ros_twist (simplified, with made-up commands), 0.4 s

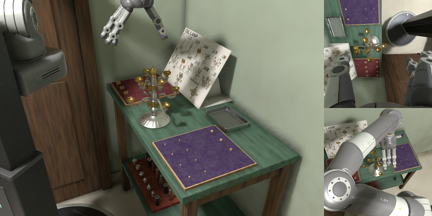R 373 -239 395, -1 -2 -100, -72 69 -1, 152, tips 0 -92 176, 30 119 162, 0 90 178, -30 124 157. Base. Camera -516 -772 712, 77 38 -51, 44 -90 -1

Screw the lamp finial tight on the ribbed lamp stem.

finished: true
